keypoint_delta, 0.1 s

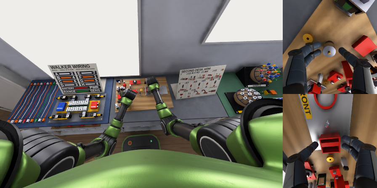R 73 818 516, 0 100 0, 7 0 -100, 62, tips 0 -40 146, 12 39 146, -12 39 146. L -137 818 378, 0 100 0, -72 0 69, 45, tips 0 32 146, 12 -30 147, -12 -30 147. Base. Camera 1583, 0 87 49, 100 0 0

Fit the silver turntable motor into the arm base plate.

R500500500500500495500500505t500504500i500496500m500496500 L500500500504499496496499505t500495500i500504500m500504500 B500500500
